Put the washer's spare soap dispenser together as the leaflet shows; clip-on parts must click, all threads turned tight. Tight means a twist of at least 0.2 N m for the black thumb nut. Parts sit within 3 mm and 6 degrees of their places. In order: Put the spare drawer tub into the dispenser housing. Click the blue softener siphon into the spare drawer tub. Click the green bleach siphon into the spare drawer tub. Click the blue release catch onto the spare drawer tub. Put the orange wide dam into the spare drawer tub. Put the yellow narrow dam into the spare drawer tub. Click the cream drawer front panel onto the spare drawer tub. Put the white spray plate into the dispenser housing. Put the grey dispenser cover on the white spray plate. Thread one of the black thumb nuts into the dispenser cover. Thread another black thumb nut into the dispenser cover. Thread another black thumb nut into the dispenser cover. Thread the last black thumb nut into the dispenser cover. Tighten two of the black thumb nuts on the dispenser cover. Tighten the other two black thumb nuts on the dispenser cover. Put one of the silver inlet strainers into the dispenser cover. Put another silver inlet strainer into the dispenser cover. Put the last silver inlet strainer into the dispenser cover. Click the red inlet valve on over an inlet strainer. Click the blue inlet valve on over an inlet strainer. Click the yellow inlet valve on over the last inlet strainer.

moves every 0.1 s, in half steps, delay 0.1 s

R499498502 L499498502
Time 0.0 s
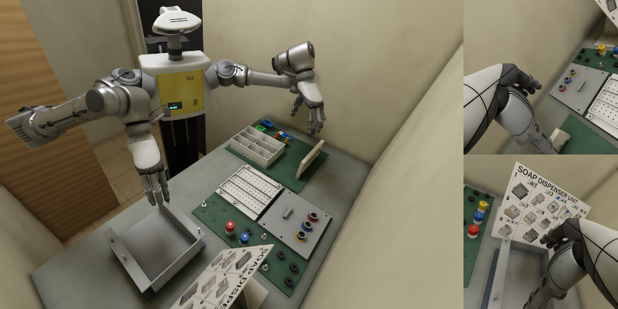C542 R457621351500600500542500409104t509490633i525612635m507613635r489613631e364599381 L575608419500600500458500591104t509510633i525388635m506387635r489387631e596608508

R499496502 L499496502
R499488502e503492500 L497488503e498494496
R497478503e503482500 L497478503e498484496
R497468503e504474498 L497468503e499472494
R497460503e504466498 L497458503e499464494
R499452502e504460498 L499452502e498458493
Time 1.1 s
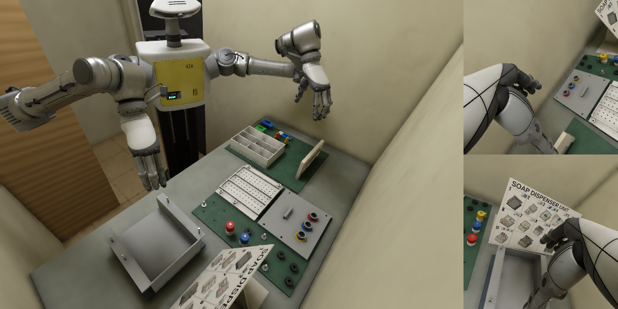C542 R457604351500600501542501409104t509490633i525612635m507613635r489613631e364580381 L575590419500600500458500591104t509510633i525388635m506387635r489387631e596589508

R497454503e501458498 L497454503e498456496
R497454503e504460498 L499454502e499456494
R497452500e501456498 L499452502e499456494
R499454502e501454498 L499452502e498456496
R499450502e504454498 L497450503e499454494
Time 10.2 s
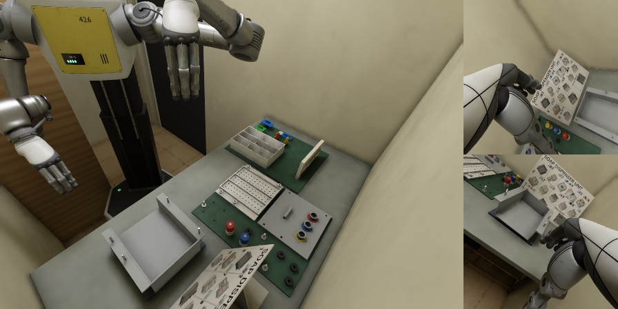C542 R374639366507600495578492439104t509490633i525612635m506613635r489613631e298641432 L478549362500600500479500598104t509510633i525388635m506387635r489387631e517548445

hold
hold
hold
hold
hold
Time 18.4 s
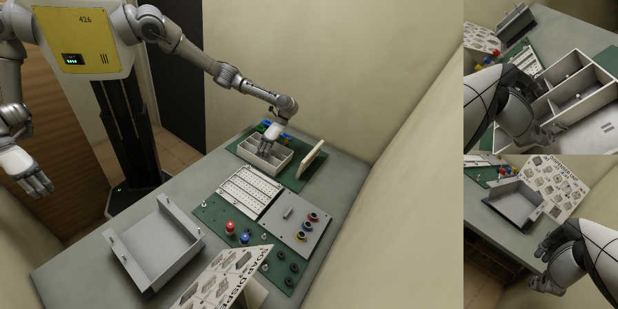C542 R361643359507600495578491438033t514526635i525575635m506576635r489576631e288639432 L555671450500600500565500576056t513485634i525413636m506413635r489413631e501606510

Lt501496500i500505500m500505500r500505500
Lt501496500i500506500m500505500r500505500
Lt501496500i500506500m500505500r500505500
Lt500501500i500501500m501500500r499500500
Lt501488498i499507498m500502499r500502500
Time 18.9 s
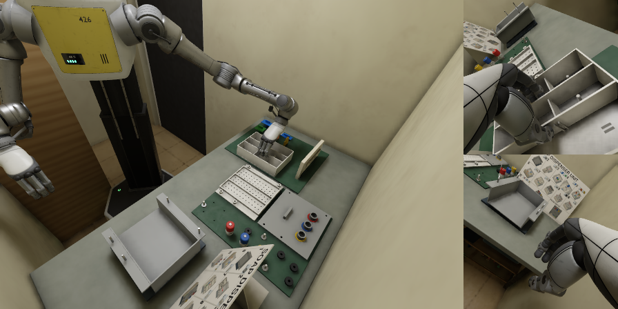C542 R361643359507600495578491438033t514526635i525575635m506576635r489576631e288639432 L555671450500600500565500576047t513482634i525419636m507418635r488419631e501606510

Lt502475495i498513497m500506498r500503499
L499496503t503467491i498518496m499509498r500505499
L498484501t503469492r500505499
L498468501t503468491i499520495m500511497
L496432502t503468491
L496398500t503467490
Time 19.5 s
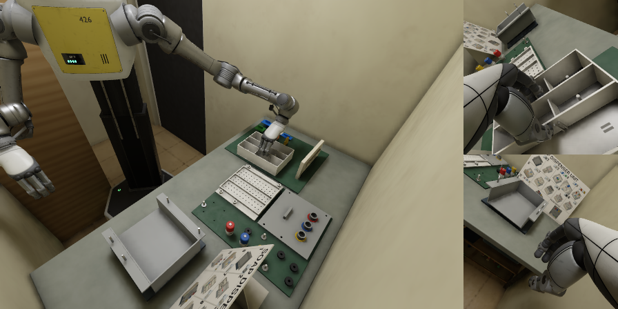C542 R361643359507600495578491438033t514526635i525575635m506576635r489576631e288639432 L556667450500600500565500576043t514479634i525420635m507420635r489419631e501604513

L492380493t503467490
L484380483t503467490
L463404456t503467490
L441432427t502467490
L416464407t502467490
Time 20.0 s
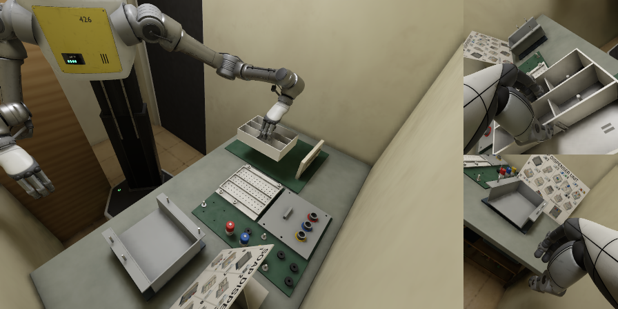C542 R361643359507600495578491438033t514526635i525575635m506576635r489576631e288639432 L550641444501600500565499576043t514479634i526420635m507420635r489419631e504598516

L399482395t502467490
L388494397t502467490
L384494401496502502500t502467490e486540457
L376496408t502467490e484542452
L374494413498504501500t502467490e484538449
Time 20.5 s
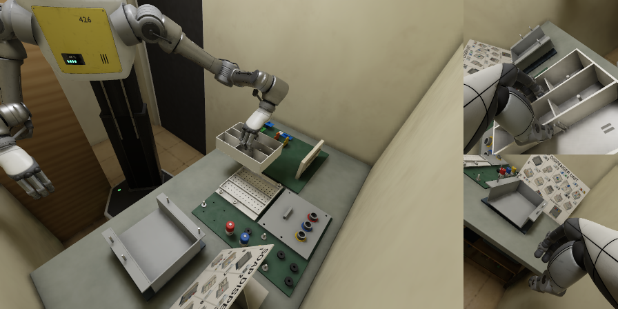C542 R361643359507600495578491438033t514526635i525575635m506576635r489576631e288639432 L523638417501600501565499576043t514479634i526420635m507420635r489419631e501606507

L369496420498504501500t502467490
L365496425498504501500t502467490
L361496431498504501500t502467490
L360494437496506502500t502467490e472542435
L358494442t502467490e464546433
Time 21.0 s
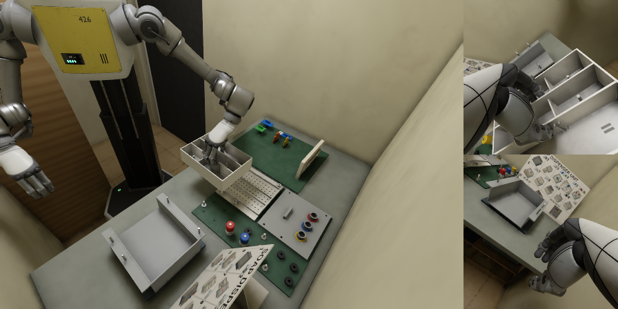C542 R361643359507600495578491438033t514526635i525575635m506576635r489576631e289639432 L489638397501600501568499574043t514479634i526420635m507420635r489419631e496616493

L355494448498504501500t502467490e462542429
L353494454498504501500t502467490e457538428
L353496458498506501500t502467490e449540425
L351496464t502467490e443540424
L349496467498504501500t502467490e436538423
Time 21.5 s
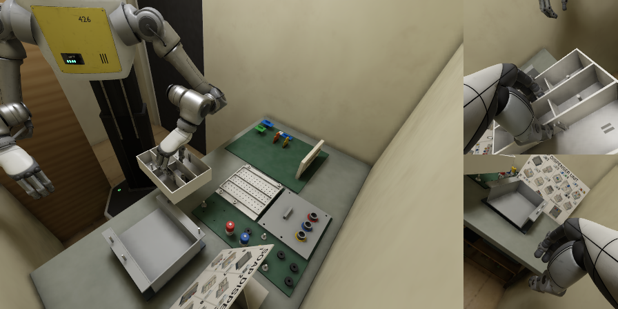C542 R361643359507600495578491438033t514526635i525575635m506576635r489576631e289639432 L447638383501600500571499571043t514479634i526420635m507420635r489419631e484626473

L349494472498504501500t502467490e428534425
L352494477498506501500t502467490e423528428
L366494483t502467490e425524436
L387498488499504503500t502467490
L424506493t502467490
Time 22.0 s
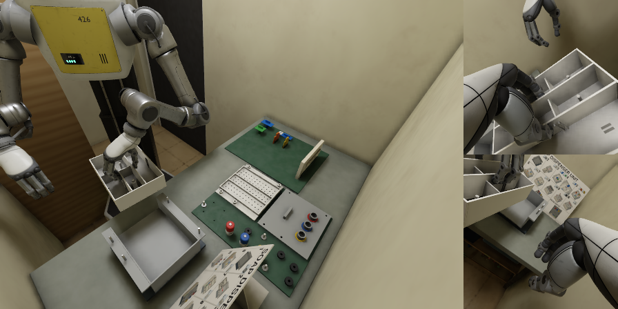C542 R361643359507600495578491438033t514526635i525575635m506576635r489576631e289639432 L410638376501600500573499568043t514479634i526420635m507420635r489419631e465634456

L461520498t502467490
L487550500t502467490
L497578504t502467490r501505499
L502592504t502467490
L502588504t502467490
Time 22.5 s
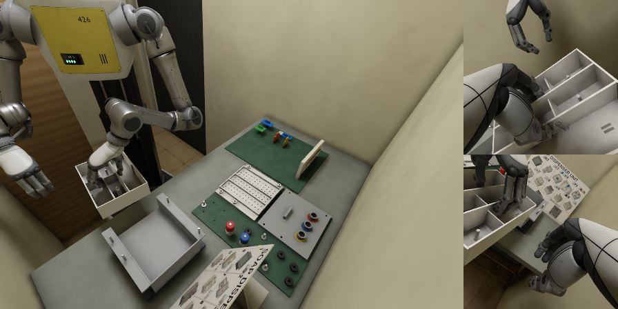C542 R361643359507600495578491438033t514526635i525575635m506576635r489576631e289639432 L405651376500600500574500567043t514479634i526420635m507420635r489419631e461637462

L502562504t502467490r500505499
L502532504t502467490
L502512504499500498500t502467491
L501502502t502467491
Lt502467490
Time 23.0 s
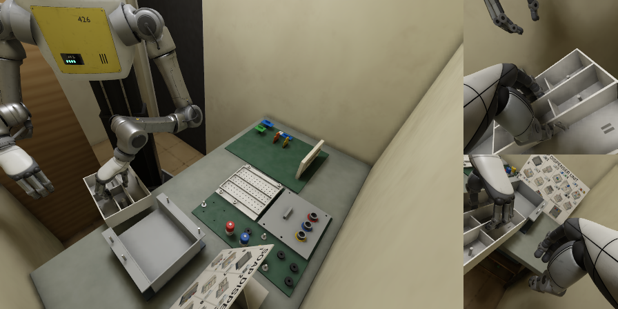C542 R361643359507600495578491438033t514526635i525575635m506576635r489576631e289639432 L405663376500600500574500567043t514479634i526420635m507420635r489419631e460638466

Lt502467490
Lt502467490
Lt502467490
L502496504t502467490
Lt502467490
Lt502467490
Lt502467490
Lt502467490
Lt502467490
L502498499t502467490
L507502492503498501500t502467490
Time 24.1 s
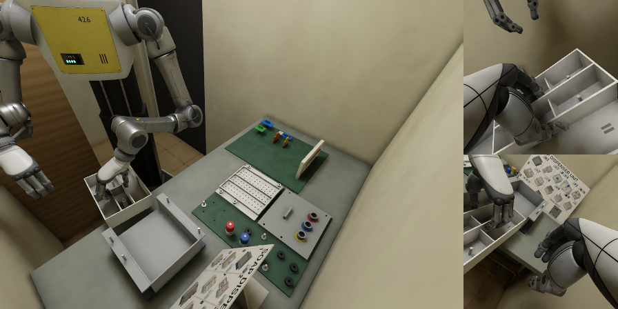C542 R361643359507600495578491438033t514526635i525575635m506576635r489576631e289639432 L405663376500600500574500567043t514479634i526420635m507420635r489419631e461638466

L513504486t502467490e498498488
L518500483503498501500t502467490
L519498490t502467491i498519496
L515496499t502467491
L512496505t502467490
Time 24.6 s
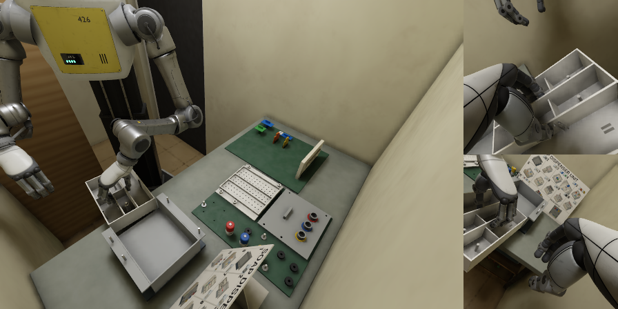C542 R361643359507600495578491438033t514526635i525575635m506576635r489576631e289639432 L409664372500600502573499568043t514479634i526420636m507420635r489419631e462637464

L509496504t502467490
L510496497t502467490m499510497
L515496485500496500500t502467490
L518496479500494500500t502467490
L519498476500494500500t502467490
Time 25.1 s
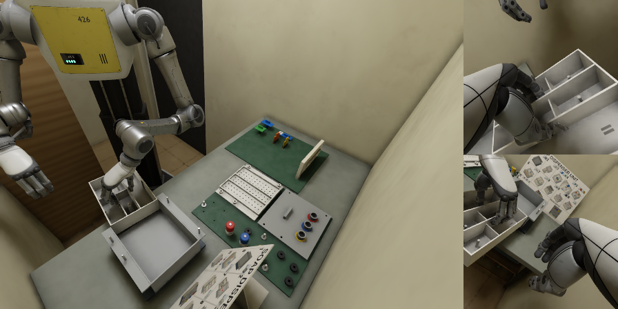C542 R361643359507600495578491438033t514526635i525575635m506576635r489576631e289639432 L412664370500600502572499569043t514479634i526420636m507419635r490419631e463636462

L514498484t502467490
L508498494t502467490
L503496501t502467490
Lt502467490
Lt502467490
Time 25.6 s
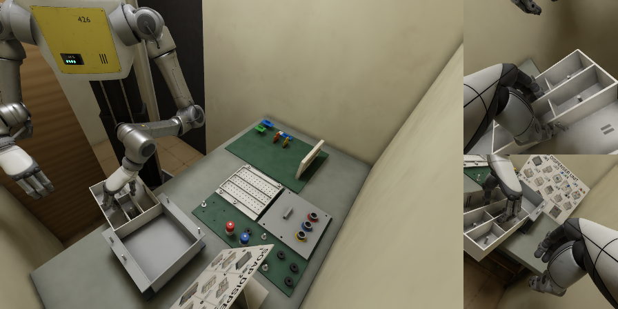C542 R361643359507600495578491438033t514526635i525575635m506576635r489576631e289639432 L414664367499600502571499570043t514479634i526420636m507419635r490419631e464635461

L507496496500494500500t503467490
L518496483500490500500t503467490
L530498468500488500500t502468490
L541500458500490500500t502468490
L547500452500492500500t502468491
L553500451t502468491
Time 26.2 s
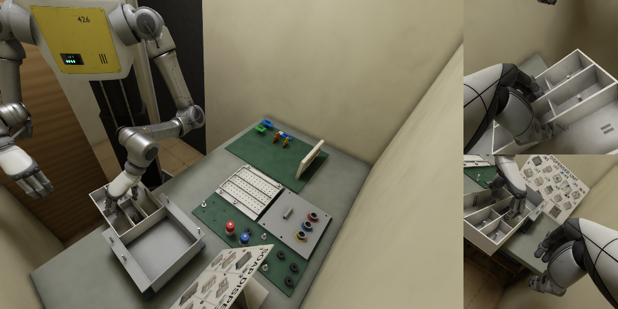C542 R361643359507600495578491438033t514526635i525575635m506576635r489576631e289639432 L421665360499600502567499575043t514479634i526420636m507419635r489419631e465633456

L557498449t502468491
L560496447t502468490
L559496448t503468490e514476458
L560496450t503468491
L556496452t503468491
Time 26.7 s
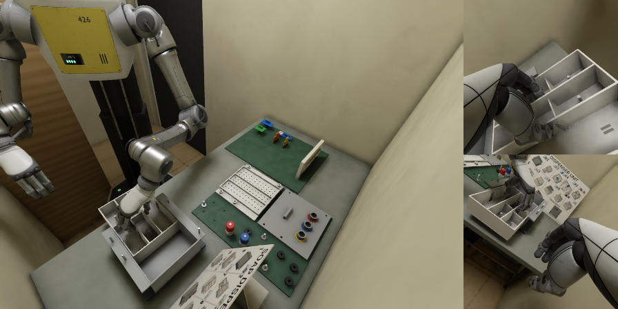C542 R361643359507600495578491438033t514526635i525575635m506576635r489576631e289639432 L437666344498600503566499575043t514479634i526420636m507419635r489419631e470627445

L554494453t503468491
L546496459t503468491
L539496468t503468491
L529494478t503468491
L521494484t503468491
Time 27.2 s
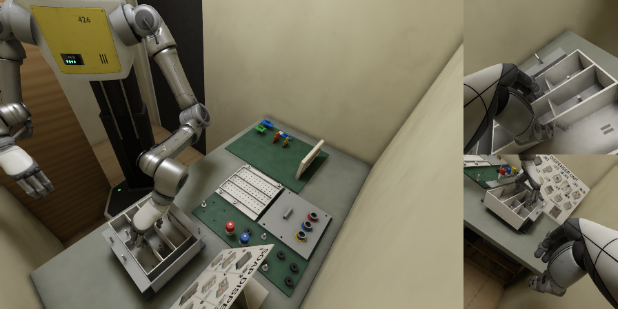C542 R361643359507600495578491438033t514526635i525575635m506576635r489576631e289639432 L448666334498600502566499575043t514479634i526420636m507419635r489419631e473621437

L513496491499500498500t503468491
L509496495t503468491
L505496497t503468491
Lt503468491
Lt503468491
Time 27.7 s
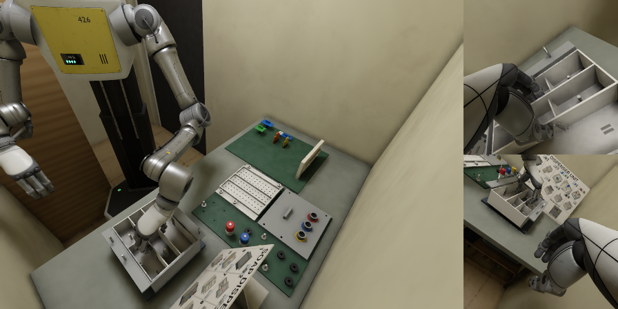C542 R361643359507600495578491438033t514526635i525575635m506576635r489576631e289639432 L451666332499600502566499575043t514479634i526420636m507419635r489419631e474619435

Lt503468491
Lt503468491
L499498503t501483497i499510498m500505499r500503500
Lt500499500i500501500m500501500r500501500
Lt500501500i500499500m500499500r500499500
hold
L499490503i500499500m500499500r500499500
L499476503t500500499i500499500m500499500r500499500
L499464503t499504500i500495500m500495500r500495500
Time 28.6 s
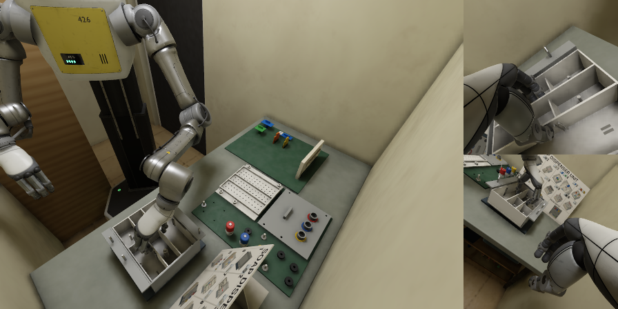C542 R361643359507600495578491438033t514526635i525575635m506576635r489576631e289639432 L451664332499600502566499575048t513481634i526418636m507417635r489417631e474619435

L499462503t499508500i499493500m500492500r500492500
L498470501t499509500i499491499m500490500r499490500
Lt499505500i499495500m500494500r499494500
Li500498500m500498500r500498500
L499498503m500501500r500501500
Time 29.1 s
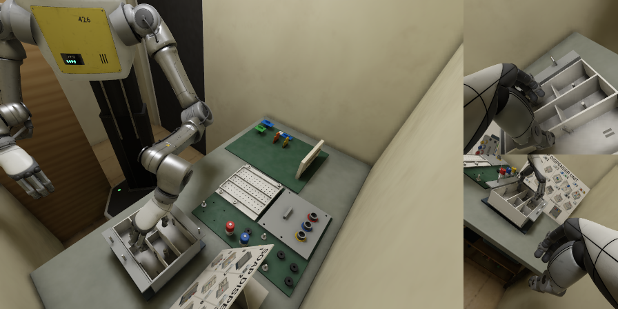C542 R361643359507600495578491438033t514526635i525575635m506576635r489576631e289639432 L451658332499600502566499575067t512490634i525408636m507407635r489406631e475618435

hold
Li500499500m499502500
Lt499504501i498494501m499514496r499508499
Lt498511501i495487501m499536477r499530488
Lt497516500i493484499m500540458r500546462
Lt498514498i494488497m500525455r501536447
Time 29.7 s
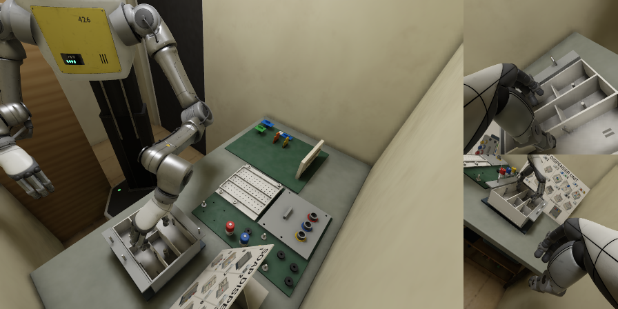C542 R361643359507600495578491438033t514526635i525575635m506576635r489576631e289639432 L451658332499600502566499575066t510499635i521397637m506437619r488431623e475618435

Li498494498m501508471r502515458
Li498498499m501501489
Lm501501496r500500494
hold
L501492506500498500500t501494501i500502500m500500499
